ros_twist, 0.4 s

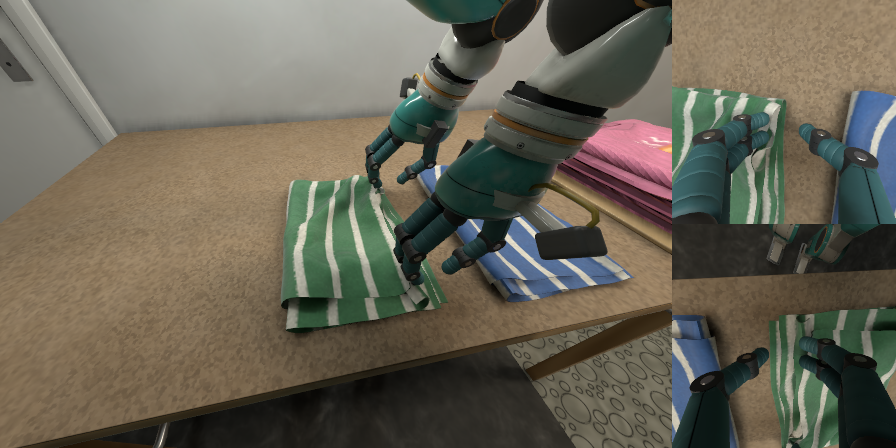R 372 -52 833, -5 15 -99, -41 90 16, 33, tips 0 -25 145, 12 24 146, -12 24 146. L 552 13 838, 21 26 -94, 41 -90 -16, 32, tips 0 25 145, 12 -24 147, -12 -24 147. Base. Head 14 43. Camera 188 21 1050, 71 18 -68, 25 -97 0

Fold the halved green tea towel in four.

right_twist: {linear: {x: 0.015, y: -0.039, z: 0.002}, angular: {x: -0.31, y: -0.12, z: 0.00}}
right_gripper: {position: 0.033}
right_thumb: {thumb_x: 0.000, thumb_y: 0.000, thumb_z: 0.000}
right_index: {index_x: 0.000, index_y: 0.000, index_z: 0.000}
right_middle: {middle_x: 0.000, middle_y: 0.000, middle_z: 0.000}
left_twist: {linear: {x: 0.013, y: -0.028, z: 0.001}, angular: {x: -0.30, y: -0.14, z: -0.05}}
left_gripper: {position: 0.033}
left_thumb: {thumb_x: 0.000, thumb_y: 0.000, thumb_z: 0.000}
left_index: {index_x: 0.000, index_y: 0.000, index_z: 0.000}
left_middle: {middle_x: 0.000, middle_y: 0.000, middle_z: 0.000}
cmd_vel: {linear: {x: 0.000, y: 0.000}, angular: {z: 0.000}}
head: {pan: 0.00, tilt: 0.00}
